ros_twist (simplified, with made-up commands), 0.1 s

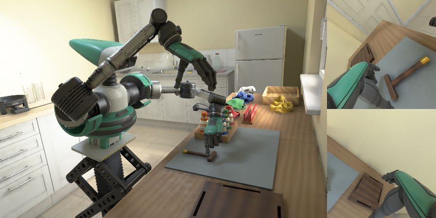R 534 -141 380, -1 0 -100, 100 0 -1, 96, tips 15 -12 123, 21 106 124, 4 106 125, -13 107 122, -28 104 102. L 516 92 54, 12 -1 -99, 2 100 -1, 72, tips 15 12 123, 15 -106 124, 6 -44 77, -10 -40 66, -22 -39 60. Base. Camera 789 -793 509, -48 84 -27, 88 47 -8

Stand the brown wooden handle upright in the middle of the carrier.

right_twist: {linear: {x: 0.000, y: 0.000, z: 0.000}, angular: {x: 0.00, y: 0.00, z: 0.00}}
right_gripper: {position: 0.096}
right_thumb: {thumb_x: 0.000, thumb_y: 0.000, thumb_z: 0.000}
right_index: {index_x: 0.000, index_y: 0.000, index_z: 0.000}
right_middle: {middle_x: 0.000, middle_y: 0.000, middle_z: 0.000}
right_ring: {ring_x: 0.000, ring_y: 0.000, ring_z: 0.000}
right_little: {little_x: 0.000, little_y: 0.000, little_z: 0.000}
left_twist: {linear: {x: 0.000, y: 0.000, z: 0.000}, angular: {x: 0.00, y: 0.00, z: 0.00}}
left_gripper: {position: 0.072}
left_thumb: {thumb_x: 0.000, thumb_y: 0.000, thumb_z: 0.000}
left_index: {index_x: 0.000, index_y: 0.000, index_z: 0.000}
left_middle: {middle_x: 0.000, middle_y: 0.000, middle_z: 0.000}
left_ring: {ring_x: 0.000, ring_y: 0.000, ring_z: 0.000}
left_little: {little_x: 0.000, little_y: 0.000, little_z: 0.000}
cmd_vel: {linear: {x: 0.000, y: 0.000}, angular: {z: 0.00}}
